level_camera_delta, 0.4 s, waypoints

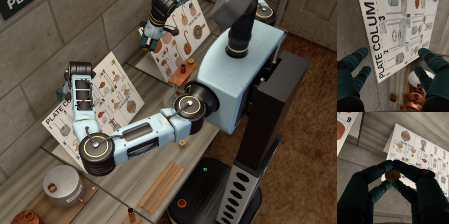R -82 999 1015, -33 94 3, -9 0 -100, 0, tips 19 -6 130, 19 5 131, -19 4 131, -19 -7 131. L -340 1060 782, -31 94 14, 77 33 -54, 79, tips 19 48 131, 19 -47 131, -19 -48 131, -19 48 131. Base. Camera 1358, 0 82 58, 100 0 0

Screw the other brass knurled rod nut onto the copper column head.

R509495494501500501501t500510495i500485492m500485492r500515492 L509494494501500501499t500500500i500500500m500500500r500500500 B415500501
